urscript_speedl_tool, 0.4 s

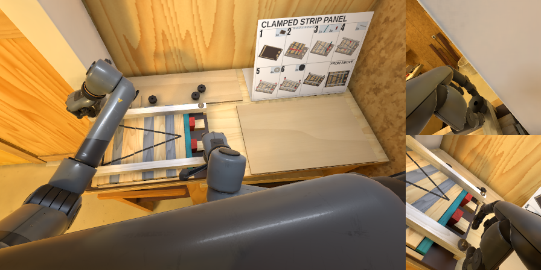R 20 573 220, -1 100 0, -8 0 100, 19, tips 17 22 108, 26 71 109, 6 43 74, -13 40 66. L -403 577 384, -13 99 2, 97 13 19, 16, tips 17 -24 123, 25 -68 125, 6 -45 63, -14 -43 57. Base. Head -12 63. Camera 678, 0 89 45, 100 0 0

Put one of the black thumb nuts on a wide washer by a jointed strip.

speedl(in_tool([0.000, 0.000, 0.000, 0.00, 0.00, 0.00]), a=5) # right
rq_move(204) # right
set_thumb([0.000, 0.000, 0.000]) # right
set_index([0.000, 0.000, 0.000]) # right
set_middle([0.000, 0.000, 0.000]) # right
set_ring([0.000, 0.000, 0.000]) # right
speedl(in_tool([-0.005, 0.001, 0.006, 0.00, 0.00, 0.00]), a=5) # left
rq_move(254) # left
set_thumb([0.000, 0.000, 0.000]) # left
set_index([0.000, 0.000, 0.000]) # left
set_middle([0.000, 0.000, 0.000]) # left
set_ring([0.000, 0.000, 0.000]) # left
set_base([0.000, 0.000, 0.000])
set_head([0.00, 0.00])
